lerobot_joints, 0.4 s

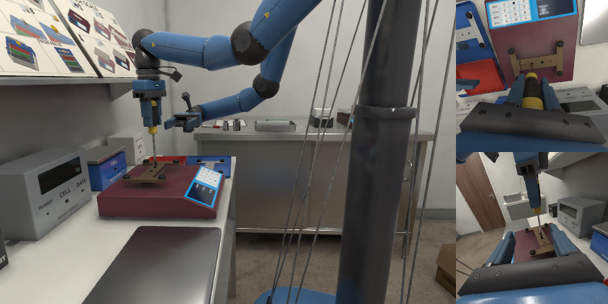R joints 38 8 67 83 -103 74, 472 -252 211, 40 91 -6, 91 -40 0, 70. L joints -37 41 60 0 -101 4, 545 -133 243, 0 0 -100, 54 84 0, 31. Torso joints 831. Base. Camera 463 740 363, -16 -96 -25, -99 17 -1
{"right_j1.pos": 38.4, "right_j2.pos": 8.3, "right_j3.pos": 66.9, "right_j4.pos": 82.7, "right_j5.pos": -103.1, "right_j6.pos": 73.9, "right_grip.pos": 75, "left_j1.pos": -36.7, "left_j2.pos": 40.5, "left_j3.pos": 60.1, "left_j4.pos": 0.3, "left_j5.pos": -100.9, "left_j6.pos": 4.0, "left_grip.pos": 33, "t1.pos": 831.1, "forward.pos": 0.0, "left.pos": 0.0, "turn_left.pos": 0.0}

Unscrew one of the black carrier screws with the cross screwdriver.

{"right_j1.pos": 38.3, "right_j2.pos": 8.4, "right_j3.pos": 66.8, "right_j4.pos": 82.7, "right_j5.pos": -103.0, "right_j6.pos": 73.9, "right_grip.pos": 75, "left_j1.pos": -37.0, "left_j2.pos": 41.0, "left_j3.pos": 58.4, "left_j4.pos": 0.0, "left_j5.pos": -99.7, "left_j6.pos": 60.2, "left_grip.pos": 0, "t1.pos": 830.7, "forward.pos": 0.0, "left.pos": 0.1, "turn_left.pos": 0.0}
